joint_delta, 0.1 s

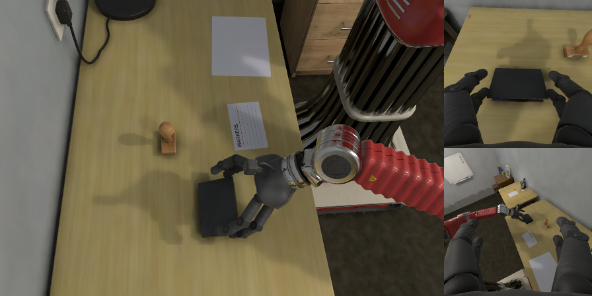R joints 80 34 -37 133 87 -67 126, 386 27 429, 23 89 -39, 91 -34 -24, 126, tips 18 -74 147, 18 74 147, -18 74 147, -18 -74 147. L joints -7 66 4 120 41 -52 124, 520 451 52, 71 1 -70, 1 -100 0, 103, tips 18 59 146, 18 -60 146, -18 -61 146, -18 62 146. Torso joints 349. Camera 579 714 730, -8 -49 -87, -100 8 5

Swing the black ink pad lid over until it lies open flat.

R501500500500501500500500 L580526453487550452496499t500500500i500500500m500504501r500495501
